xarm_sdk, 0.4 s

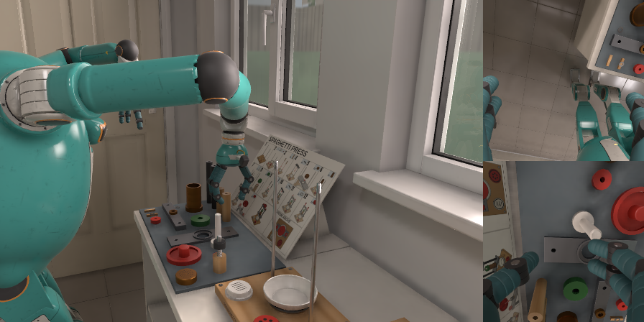R 453 -238 144, -5 0 -100, -99 11 5, 51, tips 0 -34 146, 12 33 147, -12 33 146. L 358 234 288, 0 0 -100, 0 -100 0, 126, tips 0 75 145, 12 -74 147, -12 -74 147. Base. Camera -101 -1084 521, 55 79 -27, 82 -57 1
right.set_servo_cartesian([453.4, -237.8, 144.2, 177.3, -0.3, -96.0])
right.set_gripper_position(341)
right.move_thumb(0.0, -34.4, 145.6)
right.move_index(11.5, 33.1, 146.5)
right.move_middle(-11.5, 33.3, 146.5)
left.set_servo_cartesian([357.6, 234.2, 287.8, 179.8, -0.1, 0.1])
left.set_gripper_position(850)
left.move_thumb(0.0, 75.1, 145.4)
left.move_index(11.5, -74.1, 146.5)
left.move_middle(-11.5, -74.1, 146.5)
base.move(0.0, 0.0, 0.0)

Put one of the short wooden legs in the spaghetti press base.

right.set_servo_cartesian([504.1, -152.5, 139.1, 176.9, 0.1, -94.6])
right.set_gripper_position(344)
right.move_thumb(0.0, -34.7, 145.6)
right.move_index(11.5, 32.9, 146.6)
right.move_middle(-11.5, 33.6, 146.5)
left.set_servo_cartesian([357.6, 234.3, 287.5, 179.8, 0.0, 0.1])
base.move(0.0, -0.1, 0.0)
